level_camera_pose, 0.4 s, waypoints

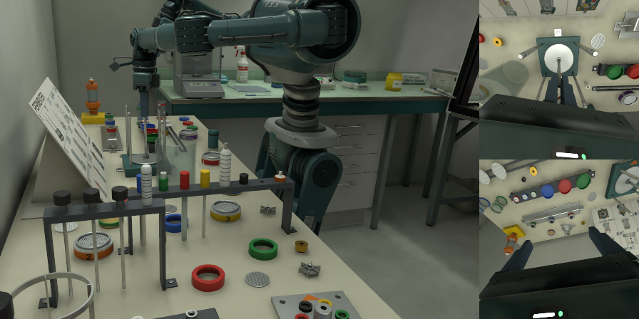R -301 116 1525, -37 92 -13, 32 0 -95, 110. L -270 268 1203, -1 100 0, -7 0 100, 7. Base. Camera 449, 2 32 95, 100 -5 0
R425529631463592487532500405110 L432567551499600500493500600007 B500500500

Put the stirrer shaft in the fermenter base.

R424529631464592487532500405110 L433569551500600500494500600000
